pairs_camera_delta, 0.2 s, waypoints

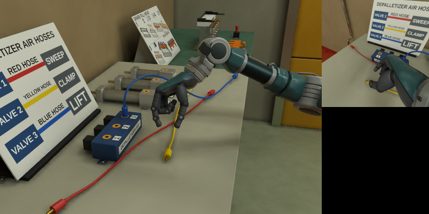R 18 39 851, -7 99 -13, -99 -5 14, 18, tips 15 24 125, 15 70 125, 7 44 74, -10 40 66, -21 39 60. Base. Camera 1332, -1 -91 -41

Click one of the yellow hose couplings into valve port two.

position x=+8 y=+26 z=+15 rotation rx=-5.4 ry=+0.2 rz=+0.8 thumb thumb_x=+0 thumb_y=+0 thumb_z=+0 index index_x=+0 index_y=+0 index_z=+0 middle middle_x=+0 middle_y=+0 middle_z=-1 ring ring_x=+0 ring_y=+0 ring_z=+0 little little_x=+0 little_y=+0 little_z=+0 | base forward=+0 left=+0 turn_left=+0.0
